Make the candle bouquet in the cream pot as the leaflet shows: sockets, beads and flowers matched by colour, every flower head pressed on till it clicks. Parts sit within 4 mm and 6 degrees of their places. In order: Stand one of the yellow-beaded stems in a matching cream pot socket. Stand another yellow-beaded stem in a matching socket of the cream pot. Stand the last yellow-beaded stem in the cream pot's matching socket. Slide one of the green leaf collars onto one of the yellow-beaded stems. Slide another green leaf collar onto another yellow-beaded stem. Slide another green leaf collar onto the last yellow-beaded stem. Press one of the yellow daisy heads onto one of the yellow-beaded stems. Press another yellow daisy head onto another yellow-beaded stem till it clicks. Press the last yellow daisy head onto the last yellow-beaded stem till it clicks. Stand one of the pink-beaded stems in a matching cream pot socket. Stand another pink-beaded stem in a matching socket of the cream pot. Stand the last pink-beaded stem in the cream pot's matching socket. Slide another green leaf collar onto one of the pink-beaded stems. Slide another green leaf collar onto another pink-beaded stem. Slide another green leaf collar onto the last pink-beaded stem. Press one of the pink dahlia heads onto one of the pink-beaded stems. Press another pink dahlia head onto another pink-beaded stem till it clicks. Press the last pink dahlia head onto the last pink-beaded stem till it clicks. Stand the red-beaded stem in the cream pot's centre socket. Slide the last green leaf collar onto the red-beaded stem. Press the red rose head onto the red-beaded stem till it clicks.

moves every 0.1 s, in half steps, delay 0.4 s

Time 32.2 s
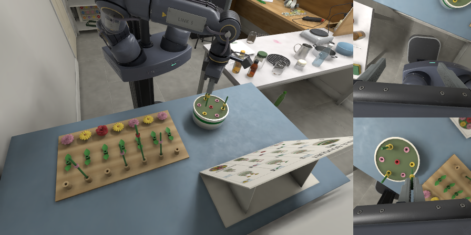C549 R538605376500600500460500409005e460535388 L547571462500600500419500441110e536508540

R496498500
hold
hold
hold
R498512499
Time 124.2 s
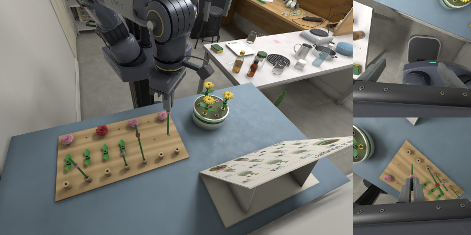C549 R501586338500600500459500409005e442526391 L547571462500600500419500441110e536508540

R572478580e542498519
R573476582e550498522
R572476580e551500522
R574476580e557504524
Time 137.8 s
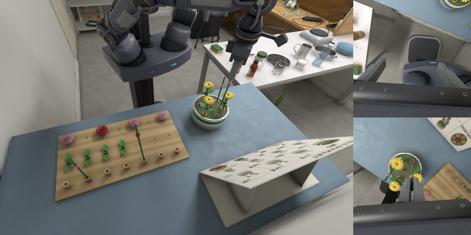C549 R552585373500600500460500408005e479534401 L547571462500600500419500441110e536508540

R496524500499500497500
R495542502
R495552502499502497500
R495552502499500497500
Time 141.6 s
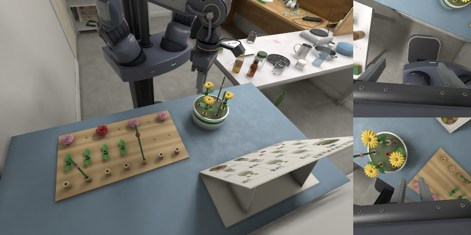C549 R523593367502600499458500409026e450522397 L547571462500600500419500441110e536508540

R404508439
R402508438500502500500
R405506441
R405506441500502500500
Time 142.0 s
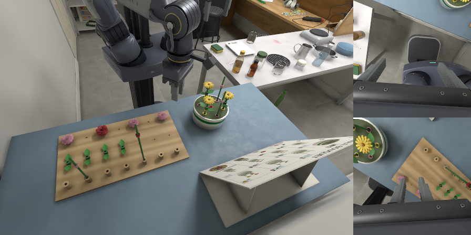C549 R503594354502600499457500410026e438520396 L547571462500600500419500441110e536508540

R404508439499504502500e465516486
R406508439
R405508441
R405506441500502500500
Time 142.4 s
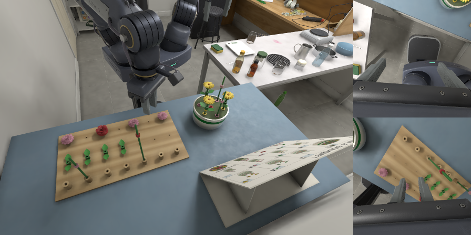C549 R483596340501600500456500410026e428521396 L547571462500600500419500441110e536508540

R403506440
R406508439499502502500
R407508442499502502500
R413512447
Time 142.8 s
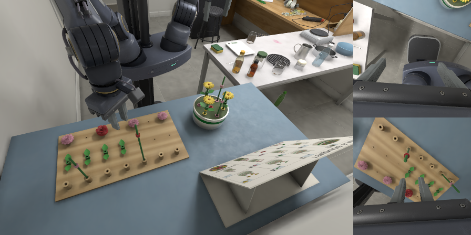C549 R462598327501600500454500411026e422524393 L547571462500600500419500441110e536508540

R428516454
R453524471499502502500
R478528489
R494518500
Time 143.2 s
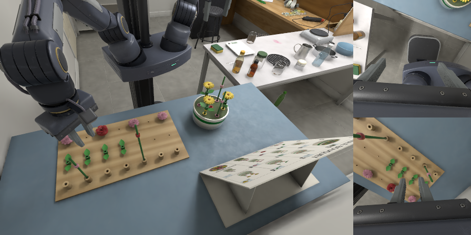C549 R442600313501600500453500412026e418531387 L547571462500600500419500441110e536508540

hold
hold
hold
hold
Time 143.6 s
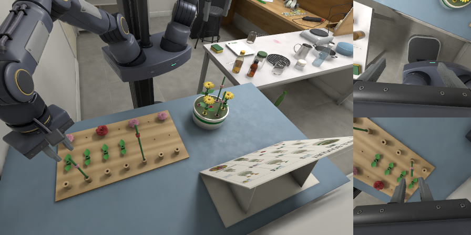C549 R431605306500600500452500412026e416538383 L547571462500600500419500441110e536508540

R503496503
R505496504
hold
hold
R499498502
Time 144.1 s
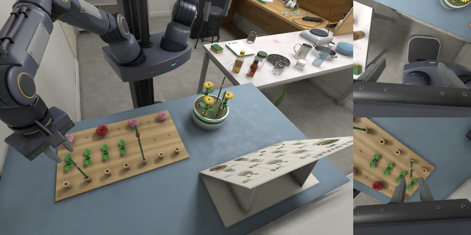C549 R431606306500600500452500412026e416538383 L547571462500600500419500441110e536508540

hold
R501506503
R501518503
R501532503
R500546504
R501548503
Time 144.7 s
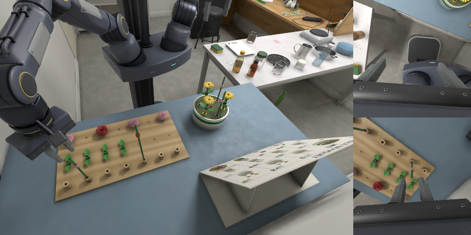C549 R432606306500600500452500412026e416538383 L547571462500600500419500441110e536508540

R499538502
R499522502500500500474
hold
R500502504
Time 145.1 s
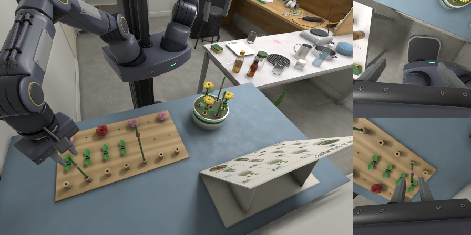C549 R432613306500600500452500412026e416539382 L547571462500600500419500441110e536508540

hold
R499498502
hold
hold
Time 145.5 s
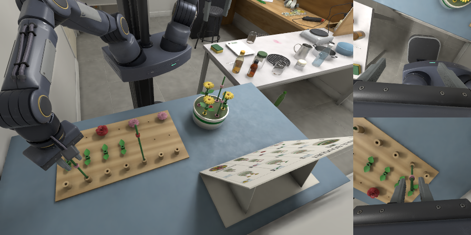C549 R432619306500600500452500412026e415541381 L547571462500600500419500441110e536508540

hold
hold
R501482503
R501466503
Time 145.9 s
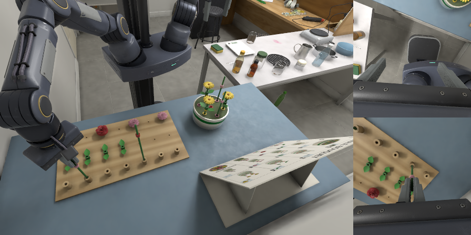C549 R432619306500600500452500412005e415541381 L547571462500600500419500441110e536508540

R500448504
R504436506
R521424519e502474518
R541422533e504462527
R561442552
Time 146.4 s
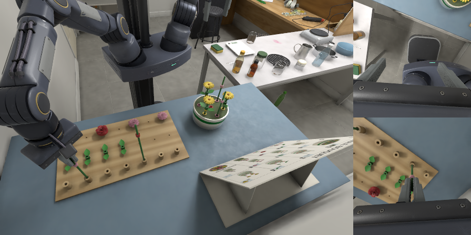C549 R432616306500600500452500412005e416540381 L547571462500600500419500441110e536508540

R580466566
R587480573
R589484574
R587486573
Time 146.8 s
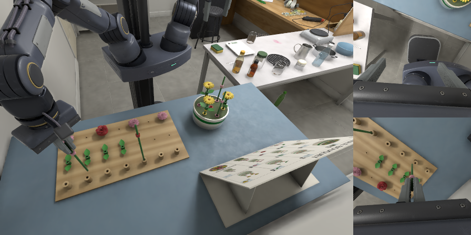C549 R436601310500600500452500412005e416534385 L547571462500600500419500441110e536508540

R586486572
R587486573
R587488573
R587488573
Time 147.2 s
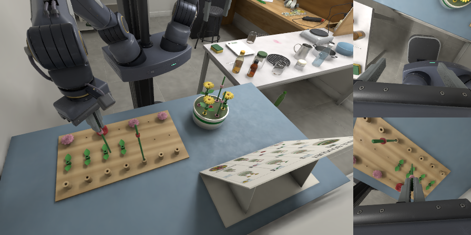C549 R454596324499600500452500412005e419524393 L547571462500600500419500441110e536507539

R586486572
R586486572e526494506
R586486570e527498502
R586488570
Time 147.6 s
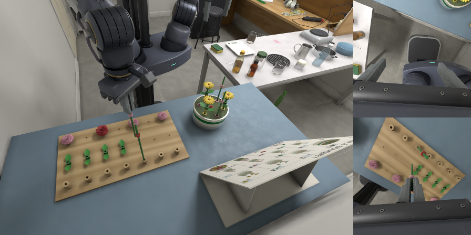C549 R473593339500600500452500412005e424519398 L547571462500600500419500441110e536507539

R586488570
R589486574
R587486573
R584486571
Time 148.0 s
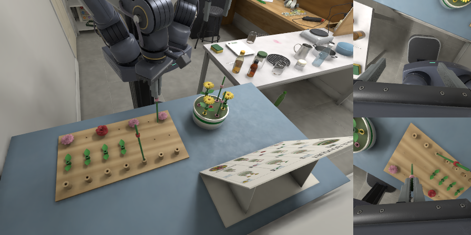C549 R491591355500600500452500412005e430517400 L547571462500600500419500441110e536508539

R586488572
R581488566
R578488565
R555492547
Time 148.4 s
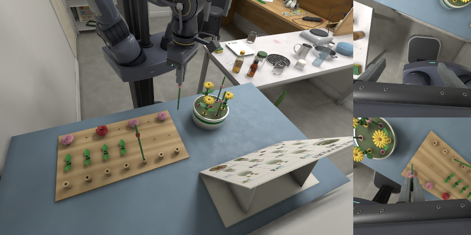C549 R510588370500600500452500412005e440517401 L547571462500600500419500441110e536508540

R535494531
R514496514
R502498505
hold
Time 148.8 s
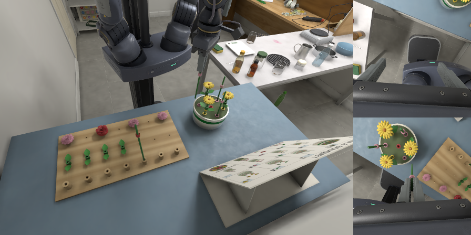C549 R528586384499600500452500412005e452518403 L547571462500600500419500441110e536508540

hold
hold
hold
R496500500
